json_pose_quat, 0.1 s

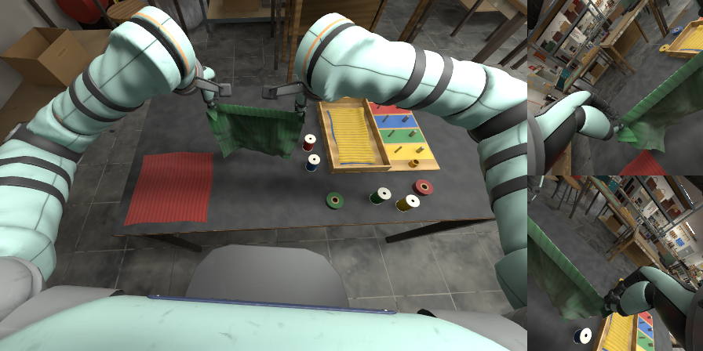R 469 -58 263, 1 0 -100, 100 -4 1, 0, tips 12 33 105, 18 40 105, 3 39 106. L 473 139 263, 0 0 -100, -100 -1 0, 0, tips 14 -40 102, 17 -48 104, 3 -41 105. Base. Camera 141 4 584, 44 3 -90, 5 -100 -1
{"right": {"position": [0.469, -0.058, 0.263], "rotation": [0.004, 0.721, 0.693, 0.003], "gripper": 0.000, "thumb": [0.012, 0.033, 0.105], "index": [0.018, 0.040, 0.105], "middle": [0.003, 0.039, 0.106]}, "left": {"position": [0.473, 0.139, 0.263], "rotation": [0.002, -0.711, 0.703, -0.002], "gripper": 0.000, "thumb": [0.014, -0.040, 0.102], "index": [0.017, -0.048, 0.104], "middle": [0.003, -0.041, 0.105]}, "base": [0.000, 0.000, 0.000]}

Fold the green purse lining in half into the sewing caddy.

{"right": {"position": [0.470, -0.059, 0.262], "rotation": [0.004, 0.721, 0.693, 0.002], "thumb": [0.018, 0.069, 0.083], "index": [0.014, 0.016, 0.089], "middle": [0.005, 0.026, 0.097]}, "left": {"position": [0.473, 0.141, 0.262], "rotation": [0.002, -0.711, 0.703, -0.001], "thumb": [0.018, -0.066, 0.085], "index": [0.017, -0.029, 0.094], "middle": [0.005, -0.029, 0.098]}}
